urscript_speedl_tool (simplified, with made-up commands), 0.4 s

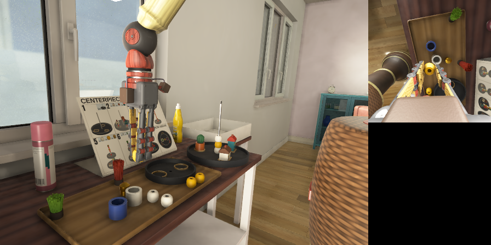R -111 188 562, -1 100 -1, -73 0 68, 31. Base. Camera 361, 1 19 98, 100 -4 0

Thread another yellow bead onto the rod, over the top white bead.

speedl(in_tool([-0.220, 0.058, -0.086, 0.00, -0.01, 0.44]), a=5)
rq_move(199)
set_base([0.000, 0.000, 0.000])
